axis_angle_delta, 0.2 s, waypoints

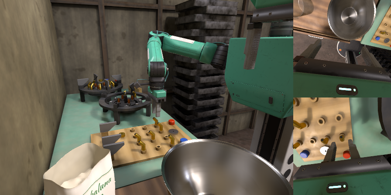R 489 -223 90, 0 0 -100, -7 -100 0, 33. L 507 278 377, 0 0 -100, 0 -100 0, 110. Base. Camera 828 445 420, -38 -87 -32, -92 40 0

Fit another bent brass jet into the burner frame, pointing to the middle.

right position: 0.0 0.0 -0.5
left position: 0.0 0.0 0.0
base: 0.0 0.0 0.0
